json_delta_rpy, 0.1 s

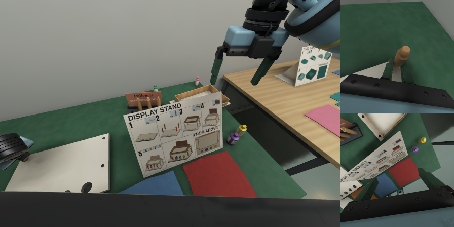R 458 -177 1194, 0 0 -100, 0 -100 0, 110. L 344 682 876, 13 70 -71, 98 -18 0, 21. Base. Camera 162 2 1371, 67 1 -74, 2 -100 0

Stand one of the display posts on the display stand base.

{"left": {"position": {"x": -0.1, "y": 0.0, "z": -0.7}, "grip": 0.00}}
